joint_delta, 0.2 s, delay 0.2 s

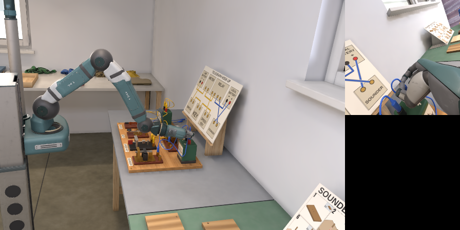R joints 21 41 111 -49 80, 710 -206 176, 91 29 -28, 30 -95 0, 0, tips 18 39 105, 19 52 107, 7 45 64. Torso joints 649. Base. Camera 38 -1443 755, 39 86 -33, 92 -39 7

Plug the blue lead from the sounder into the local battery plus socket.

R499518496491501500t503522485i505479483m500500500 B500500500
